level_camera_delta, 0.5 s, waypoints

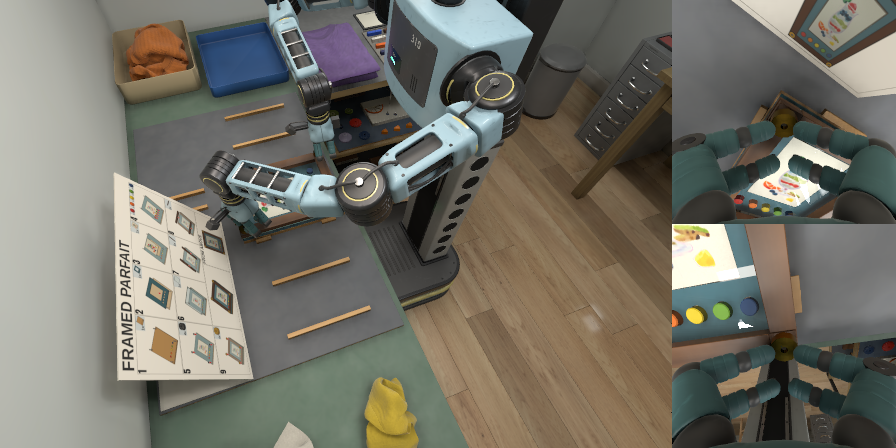R -38 800 761, 8 100 1, -19 0 98, 15, tips 19 -15 108, 19 16 108, -19 12 107, -19 -12 107. L -223 801 515, 6 100 7, -78 0 62, 14, tips 19 15 108, 19 -15 108, -19 -11 107, -19 12 107. Base. Camera 1636, 0 84 54, 100 1 0

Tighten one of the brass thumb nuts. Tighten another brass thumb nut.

R490503479500647499485t500502499i500496499m500500500r500500500 L506503477500652500486t500497499i500505498m500501499r500499499 B500500500
